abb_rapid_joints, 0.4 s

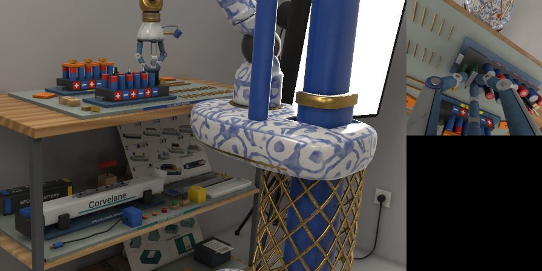R joints -66 36 -73 112 37 64 -114, 452 63 972, -3 -2 -100, 0 100 -2, 14, tips 0 -23 146, 10 6 146, -10 6 146. Torso joints 519. Base. Camera -839 1209 1186, 65 -72 -24, -73 -68 5
MoveAbsJ [-65.5,35.7,-73.4,111.9,37.0,63.9,-113.6], vmax, fine, tool0;
g_MoveTo 14.1;
Set_thumb [0.0,-22.6,146.1];
Set_index [9.6,5.7,145.9];
Set_middle [-9.9,5.6,145.8];
Set_torso [518.8];
Set_base [0.0,0.0,0.0];

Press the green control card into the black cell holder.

MoveAbsJ [-66.6,35.2,-75.4,110.9,36.2,65.9,-113.3], vmax, fine, tool0;
g_MoveTo 5.2;
Set_thumb [0.0,-15.2,147.0];
Set_index [6.3,3.6,147.1];
Set_middle [-6.5,3.7,147.0];
Set_base [0.1,0.0,0.0];
